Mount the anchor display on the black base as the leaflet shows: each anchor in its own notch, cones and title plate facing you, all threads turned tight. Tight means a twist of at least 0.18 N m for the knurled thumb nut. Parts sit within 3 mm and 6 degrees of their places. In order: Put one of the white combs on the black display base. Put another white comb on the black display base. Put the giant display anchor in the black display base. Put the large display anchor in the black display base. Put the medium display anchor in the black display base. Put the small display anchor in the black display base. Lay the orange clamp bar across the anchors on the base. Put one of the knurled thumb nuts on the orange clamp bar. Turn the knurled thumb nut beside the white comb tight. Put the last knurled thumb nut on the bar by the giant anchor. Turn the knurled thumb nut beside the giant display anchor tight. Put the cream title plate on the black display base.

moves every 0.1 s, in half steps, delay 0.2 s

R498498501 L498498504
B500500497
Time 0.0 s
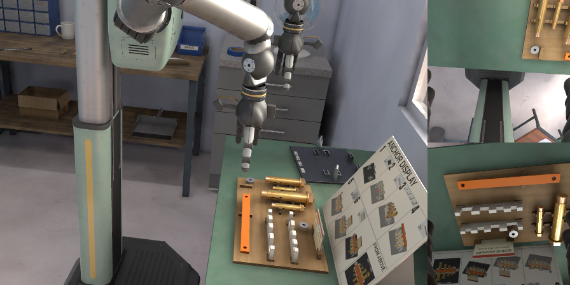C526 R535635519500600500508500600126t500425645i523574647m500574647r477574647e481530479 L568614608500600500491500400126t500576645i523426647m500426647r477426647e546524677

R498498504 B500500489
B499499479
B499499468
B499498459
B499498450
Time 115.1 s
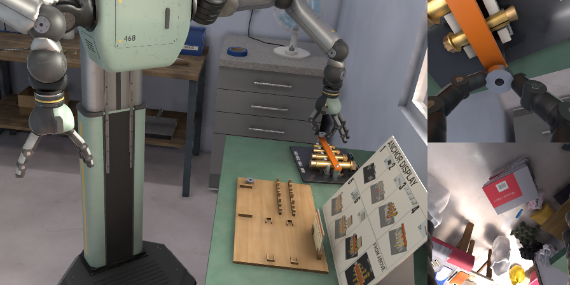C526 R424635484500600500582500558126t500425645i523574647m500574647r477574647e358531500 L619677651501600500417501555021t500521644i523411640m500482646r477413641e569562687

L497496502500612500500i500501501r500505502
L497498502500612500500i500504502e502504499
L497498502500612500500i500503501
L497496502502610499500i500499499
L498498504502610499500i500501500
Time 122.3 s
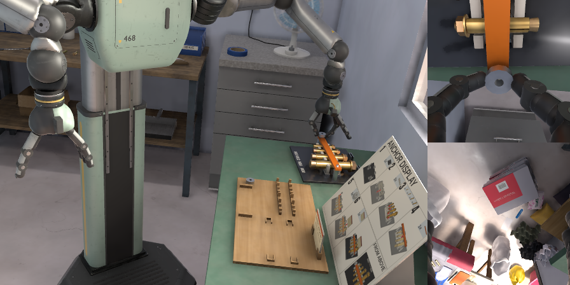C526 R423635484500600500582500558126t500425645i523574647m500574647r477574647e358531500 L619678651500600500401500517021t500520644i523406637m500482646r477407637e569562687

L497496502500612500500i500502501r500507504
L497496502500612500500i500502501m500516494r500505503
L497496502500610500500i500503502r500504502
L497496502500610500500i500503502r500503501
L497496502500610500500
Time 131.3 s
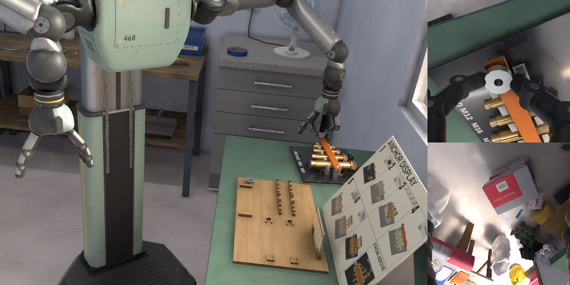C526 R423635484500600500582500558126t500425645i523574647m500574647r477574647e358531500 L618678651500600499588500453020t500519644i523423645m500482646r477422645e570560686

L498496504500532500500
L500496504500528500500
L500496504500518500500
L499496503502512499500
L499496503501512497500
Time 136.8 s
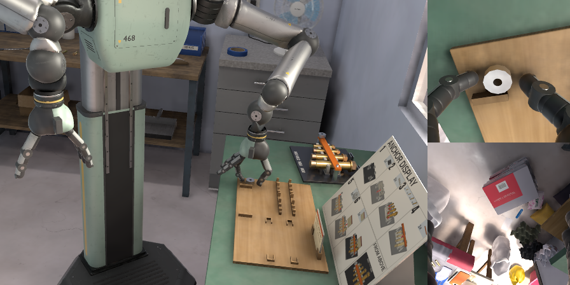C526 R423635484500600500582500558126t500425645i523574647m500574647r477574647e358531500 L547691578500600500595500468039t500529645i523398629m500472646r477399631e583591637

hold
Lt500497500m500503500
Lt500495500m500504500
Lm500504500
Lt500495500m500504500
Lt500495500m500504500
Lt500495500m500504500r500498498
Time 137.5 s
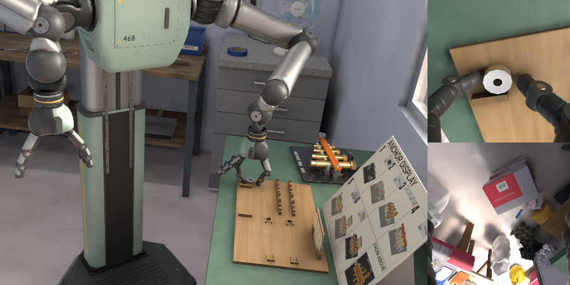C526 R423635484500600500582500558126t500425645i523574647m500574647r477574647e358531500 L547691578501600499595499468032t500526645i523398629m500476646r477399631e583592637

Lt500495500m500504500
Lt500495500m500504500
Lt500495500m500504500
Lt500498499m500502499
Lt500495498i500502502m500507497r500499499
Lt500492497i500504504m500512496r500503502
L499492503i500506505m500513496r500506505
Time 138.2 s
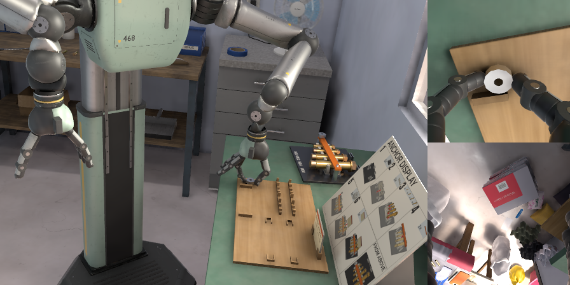C526 R423635484500600500582500558126t500425645i523574647m500574647r477574647e358531500 L547691578501600499595499468023t500521645i523398629m500480647r477400631e583592637

L499476503t500492497i500506505r500506505
L508464502500488500500i500506505r500505503
L522462506500470500500i500507505r500504503
L537468509500448500500i500507505r500503502
L554474513500426500500i500507504r500505503
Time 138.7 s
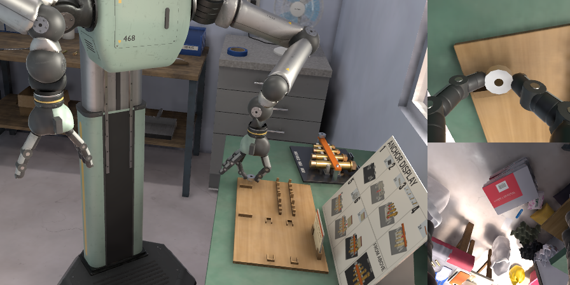C526 R423635484500600500582500558126t500425645i523574647m500574647r477574647e358531500 L549686578500600499597499474021t500520644i523405635m500481646r477409639e584588639

L567476517500410500500i500507504r500502501
L570478517500404500500i500507504r500502501
L573480518500400500500i500507504r500503502
L573482518500400500500i500507503r500504502e500474528
L572482516500402500500e500478523
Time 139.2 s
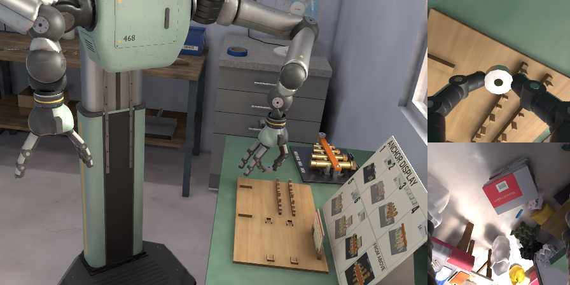C526 R423635484500600500582500558126t500425645i523574647m500574647r477574647e358531500 L565679582500600500587500550021t500520644i523416642m500481646r477413641e584583650

L574480515500400500500
L573482518500400500500i500501501r500502501
L573482518502398499500r500503501
L570482517500400500500
L573480518499400498500
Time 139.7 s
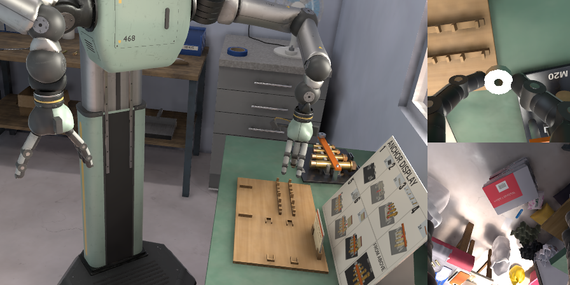C526 R423635484500600500582500558126t500425645i523574647m500574647r477574647e358531500 L586674587500600500509500600021t500520644i523421645m500481646r477417643e583578656

L571482519499400498500r500503501
L572484516500398500500
L570484517500402500500
L570486517501404497500e502494492
L562492515501412497500e504496486
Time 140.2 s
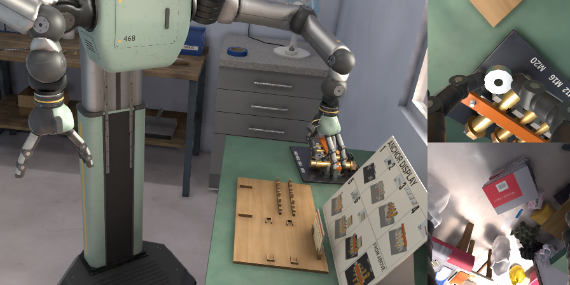C526 R423635484500600500582500558126t500425645i523574647m500574647r477574647e358531500 L604670591500600499429500570021t500520644i523422645m500481646r477422645e583577658

L548498511499430498500
L530508508500452500500
L516516504500476500500
L505516501499490498500
hold
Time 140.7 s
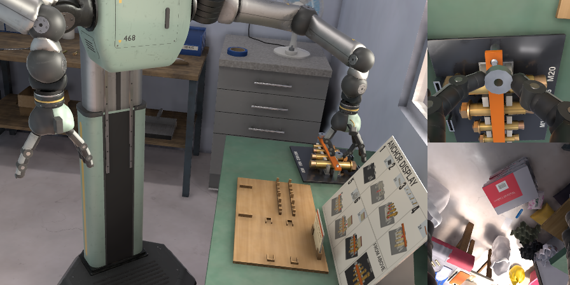C526 R423635484500600500582500558126t500425645i523574647m500574647r477574647e358531500 L619670595500600500400500505021t500520644i523422645m500481646r477422645e583577655

hold
hold
L498498501
L498502501
L498508504
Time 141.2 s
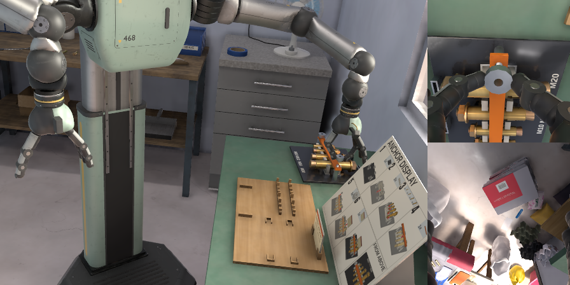C526 R423635484500600500582500558126t500425645i523574647m500574647r477574647e358531500 L620672595500600499400500501021t500520644i523422645m500481646r477422645e583578655

L498512504
L498514504
L497510502
hold
hold
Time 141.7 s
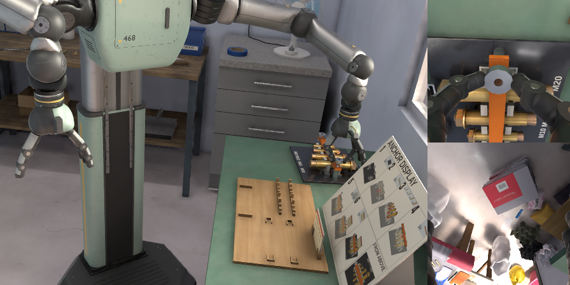C526 R423635484500600500582500558126t500425645i523574647m500574647r477574647e358531500 L620675595500600499400500501021t500520644i523422645m500481646r477422645e583579655

hold
L498500501
L498504501500498500500
L498506501
L498506501
L498504501
L498498501
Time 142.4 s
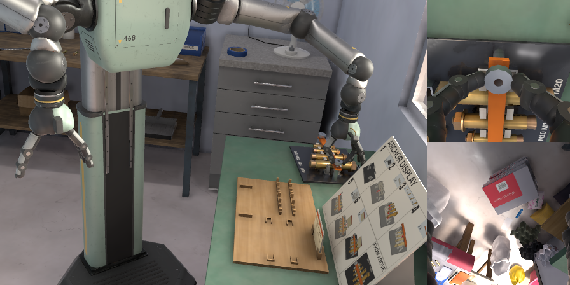C526 R423635484500600500582500558126t500425645i523574647m500574647r477574647e358531500 L620677595500600499400500500021t500520644i523422645m500481646r477422645e583580654

hold
hold
hold
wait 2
L498498501500508500500
L498498501503548501500t500491497m500515494
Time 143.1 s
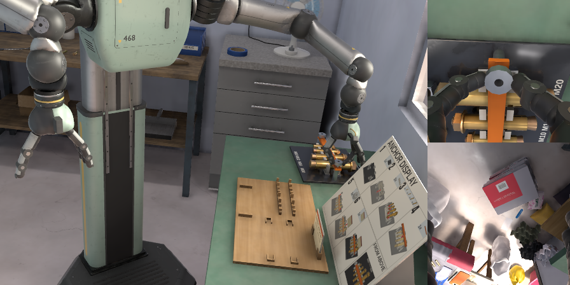C526 R423635484500600500582500558126t500425645i523574647m500574647r477574647e358531500 L620677595500600499400500500021t500520644i523422645m500482646r477422645e583580654

L498498501503590501500t500490497
L498498501500606500500m500516494
L498498501498610501500
L497498502500612500500
L497498502500610500500
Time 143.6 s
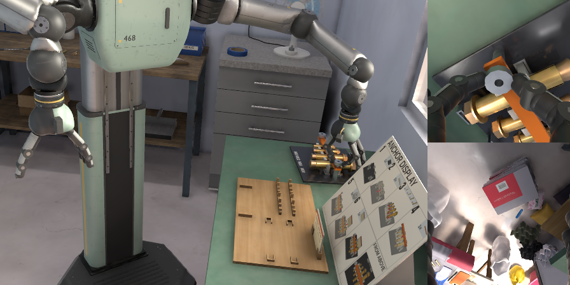C526 R423635484500600500582500558126t500425645i523574647m500574647r477574647e358531500 L620677595500600500422500562021t500520644i523422645m500482646r477422645e584579653

L497498502500612500500e503490494
L497498502500612500500
L497496502500610500500
L498498504500610500500
L498498504500612500500
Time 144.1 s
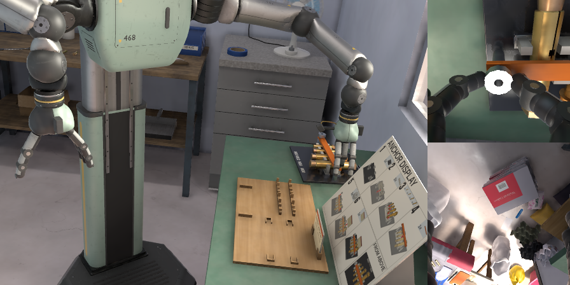C526 R423635484500600500582500558126t500425645i523574647m500574647r477574647e358531500 L620677595500600500516500599021t500520645i523422645m500482646r477422645e584577653

L498496504500610500500
L498498504500610500500
L498498504500610500500e504490491
L498496504502610499500
L498498504502610499500
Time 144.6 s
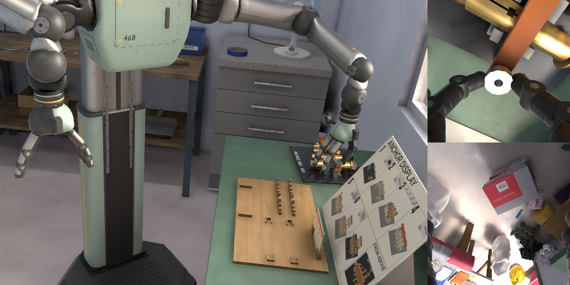C526 R423635484500600500582500558126t500425645i523574647m500574647r477574647e358531500 L620677595500600499594500534021t500520645i523422645m500482646r477422645e584577653

L498498504500610500500
L499498505500612500500
L499498505500612500500
L499498505500610500500
L500498504500610500500
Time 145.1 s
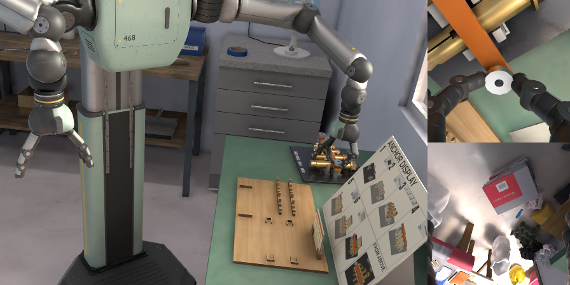C526 R423635484500600500582500558126t500425645i523574647m500574647r477574647e358531500 L620677595500600500575500434020t500520645i523422645m500482646r477422645e584575652

L500498504500612500500e501490495
L499498503500612500500
L499498503500612500500
L499498503500612500500
L499498503498602501500
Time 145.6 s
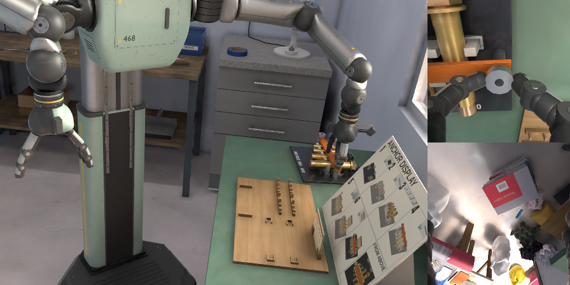C526 R423635484500600500582500558126t500425645i523574647m500574647r477574647e358531500 L620677595500600500480500402020t500520645i523422645m500482646r477422645e585573652

L499498503498564501500
hold
hold
hold
L498498501499500498500t500495498m500508497
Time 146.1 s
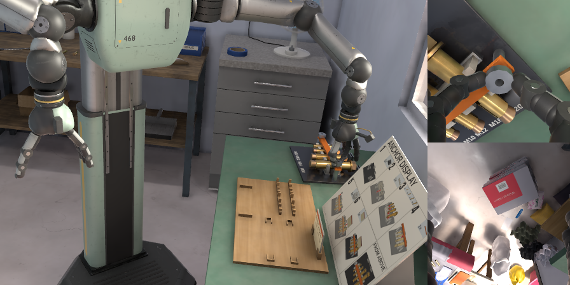C526 R423635484500600500582500558126t500425645i523574647m500574647r477574647e358531500 L620677595500600500428500431021t500520645i523422645m500482646r477422645e585572652

Lt500499500m500501500
Lt500501500m500499500
L498498501500492500500
L498496501500452500500t500501500m500499500
L498496501500412500500t500501500e501496495
L498496501500394500500t500504500m500497500
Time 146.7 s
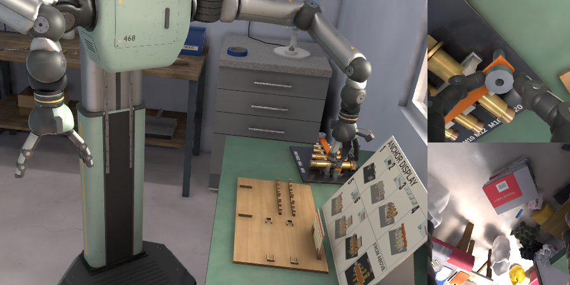C526 R423635484500600500582500558126t500425645i523574647m500574647r477574647e358531500 L620677595500600500430500429024t500522645i523422645m500480646r477422645e585572652

L500496500502392499500
L499498503500390500500i500498499r500498499
L497498499500390500500i500487493m500498500r500488494
L497498502500388500500i500485491r500483491
L498498501500388500500i500485491r500486492
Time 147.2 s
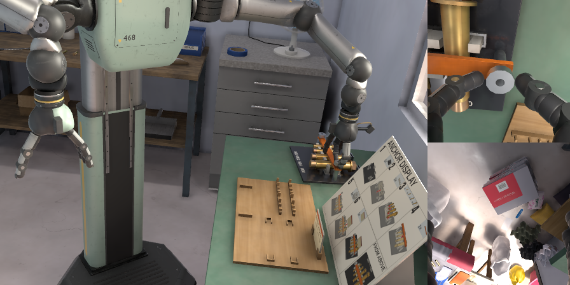C526 R423635484500600500582500558126t500425645i523574647m500574647r477574647e358531500 L620677595500600500517500401031t500526645i523422645m500478646r477422645e585573652

L498498501500390500500i500487491r500488491
L497498499500390500500i500490492r500491493
L498498501500390500500r500493494
L499498503500390500500i500496497r500496496
L498498501502390499500e502500492
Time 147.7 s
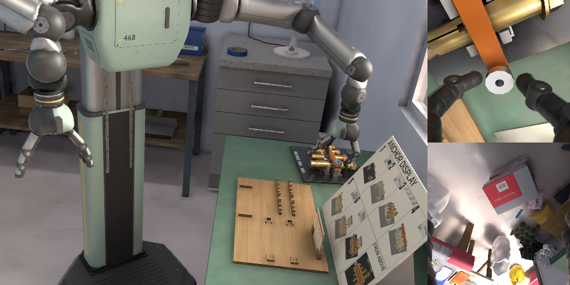C526 R423635484500600500582500558126t500425645i523574647m500574647r477574647e358531500 L620677595500600500595500468032t500526645i523401632m500476646r477402633e584575653

L498496501502390499500
L499496498499388498500r500498498
L499498503500390500500
L498498501500390500500r500498498
L498498501500388500500
